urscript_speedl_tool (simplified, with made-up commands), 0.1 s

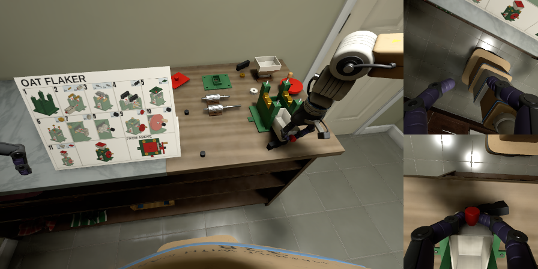R 308 509 367, 1 100 6, -99 1 -14, 11, tips 0 -13 145, 0 15 146. L -363 320 137, 0 100 0, 82 0 57, 45, tips 0 31 146, 0 -31 146. Base. Camera 576, 0 80 60, 100 0 0

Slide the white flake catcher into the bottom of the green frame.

right: speedl(in_tool([-0.088, 0.000, 0.028, 0.01, -0.05, 0.00]), a=5)
right: rq_move(255)
right: set_thumb([0.000, 0.000, 0.000])
right: set_index([0.000, 0.000, 0.000])
left: speedl(in_tool([0.000, 0.000, 0.000, 0.00, 0.00, 0.00]), a=5)
left: rq_move(162)
left: set_thumb([0.000, 0.000, 0.000])
left: set_index([0.000, 0.000, 0.000])
set_base([0.000, 0.000, 0.00])
